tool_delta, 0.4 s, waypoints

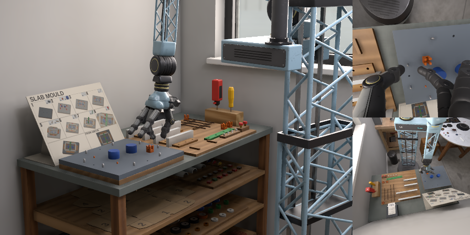R -76 579 2193, -8 99 -8, -72 -11 -69, 32, tips 0 -29 176, 30 122 160, 0 26 178, -30 123 159. Base. Camera 1543, 0 23 97, 100 1 0

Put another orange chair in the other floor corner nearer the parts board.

R472349483503498545501t500500500i500503497m500500500r500502498 B500500500
